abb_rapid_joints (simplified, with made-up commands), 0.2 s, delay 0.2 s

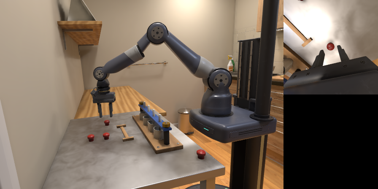R joints 19 56 60 0 64 89, 602 -191 58, 0 0 -100, 95 -31 0, 45. Torso joints 529. Base. Camera 645 725 342, -26 -95 -20, -96 27 -6
MoveAbsJ [19.4,55.7,59.9,-0.2,64.4,88.9], v10, fine, tool0;
g_MoveTo 45.1;
Set_torso [529.2];
Set_base [0.0,0.0,0.0];

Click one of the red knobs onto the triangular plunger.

MoveAbsJ [19.5,57.0,60.5,-0.2,62.6,88.9], v30, fine, tool0;
Set_base [0.0,0.1,0.0];
